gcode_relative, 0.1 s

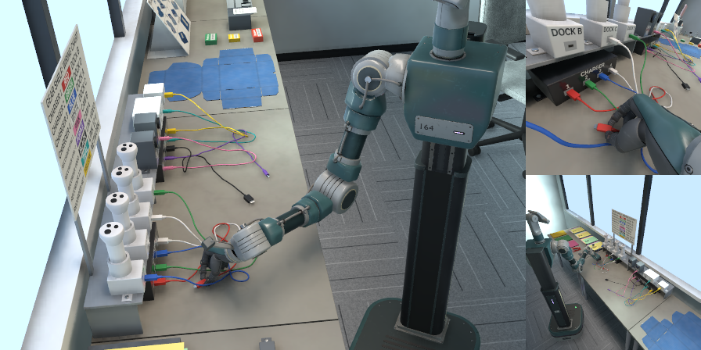R 449 -480 23, 32 -28 -90, -65 -76 0, 1, tips 14 35 124, 18 58 125, 6 44 64, -10 42 57, -22 41 52. Base. Camera 1438 216 1168, -73 -38 -57, -43 90 -5

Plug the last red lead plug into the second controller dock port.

G91 G1 X0.0 Y0.3 Z8.4 A0.0 B0.0 C0.0 S0.0
M100 (thumb) -0.3 -1.1 0.0
M100 (ring) 0.4 1.7 -0.4
M100 (little) -0.5 1.2 -1.1
